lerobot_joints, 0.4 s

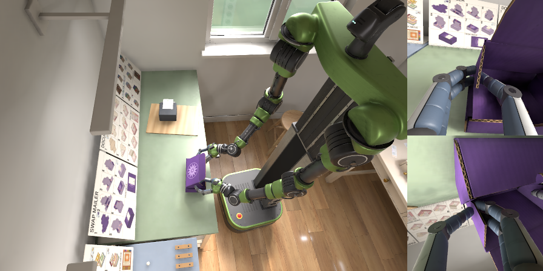R joints -32 -16 73 -80 -59 18, 463 -147 82, 91 15 -38, -9 98 18, 1, tips 0 -10 144, 12 8 146, -12 7 147. L joints -18 -2 47 129 -50 -47, 506 23 82, 95 -24 -19, -24 -97 4, 0, tips 0 9 144, 12 -4 144, -12 -6 145. Torso joints 823. Base. Camera 659 457 1387, -18 -50 -85, -97 24 6
{"right_j1.pos": -32.5, "right_j2.pos": -15.7, "right_j3.pos": 73.5, "right_j4.pos": -79.8, "right_j5.pos": -58.6, "right_j6.pos": 17.5, "right_grip.pos": 0, "right_thumb_x.pos": 0.0, "right_thumb_y.pos": -10.2, "right_thumb_z.pos": 143.8, "right_index_x.pos": 11.5, "right_index_y.pos": 7.9, "right_index_z.pos": 146.1, "right_middle_x.pos": -11.5, "right_middle_y.pos": 7.0, "right_middle_z.pos": 146.5, "left_j1.pos": -17.9, "left_j2.pos": -1.9, "left_j3.pos": 47.1, "left_j4.pos": 128.7, "left_j5.pos": -49.6, "left_j6.pos": -47.5, "left_grip.pos": 0, "left_thumb_x.pos": 0.0, "left_thumb_y.pos": 9.1, "left_thumb_z.pos": 143.6, "left_index_x.pos": 11.5, "left_index_y.pos": -4.4, "left_index_z.pos": 144.3, "left_middle_x.pos": -11.5, "left_middle_y.pos": -6.4, "left_middle_z.pos": 145.2, "t1.pos": 822.8, "forward.pos": 0.0, "left.pos": 0.0, "turn_left.pos": 0.0}

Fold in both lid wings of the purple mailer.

{"right_j1.pos": -34.9, "right_j2.pos": -17.8, "right_j3.pos": 76.9, "right_j4.pos": -78.0, "right_j5.pos": -60.9, "right_j6.pos": 16.4, "right_grip.pos": 27, "right_thumb_x.pos": 0.0, "right_thumb_y.pos": -31.4, "right_thumb_z.pos": 144.2, "right_index_x.pos": 11.5, "right_index_y.pos": 26.3, "right_index_z.pos": 145.9, "right_middle_x.pos": -11.5, "right_middle_y.pos": 26.4, "right_middle_z.pos": 146.3, "left_j1.pos": -18.0, "left_j2.pos": -1.8, "left_j3.pos": 46.8, "left_j4.pos": 128.6, "left_j5.pos": -49.5, "left_j6.pos": -47.5, "left_grip.pos": 0, "left_thumb_x.pos": 0.0, "left_thumb_y.pos": -5.0, "left_thumb_z.pos": 136.6, "left_index_x.pos": 11.5, "left_index_y.pos": 11.5, "left_index_z.pos": 135.5, "left_middle_x.pos": -11.5, "left_middle_y.pos": 5.3, "left_middle_z.pos": 139.8, "t1.pos": 822.7, "forward.pos": 0.0, "left.pos": 0.0, "turn_left.pos": 0.0}
